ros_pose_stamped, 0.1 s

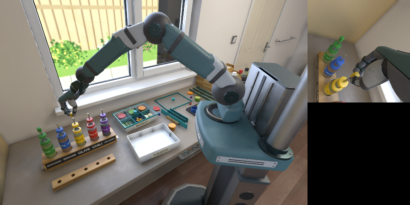R 752 -28 1056, 0 0 -100, 100 -6 0, 7, tips 16 36 124, 21 59 125, 4 56 124. Base. Camera 281 555 1518, 9 -84 -53, -99 -11 2
pose: {position: {x: 0.7516, y: -0.0282, z: 1.0559}, orientation: {x: -0.729, y: -0.684, z: 0.000, w: 0.000}}
gripper: {position: 0.0071}
thumb: {thumb_x: 0.0158, thumb_y: 0.0355, thumb_z: 0.1238}
index: {index_x: 0.0210, index_y: 0.0595, index_z: 0.1251}
middle: {middle_x: 0.0038, middle_y: 0.0557, middle_z: 0.1244}
base: {forward: 0.0000, left: 0.0000, turn_left: 0.000}

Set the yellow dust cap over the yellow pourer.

pose: {position: {x: 0.7517, y: -0.0282, z: 1.0428}, orientation: {x: -0.730, y: -0.684, z: 0.001, w: -0.001}}
gripper: {position: 0.0000}
thumb: {thumb_x: 0.0182, thumb_y: 0.0465, thumb_z: 0.1199}
index: {index_x: 0.0202, index_y: 0.0485, index_z: 0.1211}
middle: {middle_x: 0.0040, middle_y: 0.0534, middle_z: 0.1235}
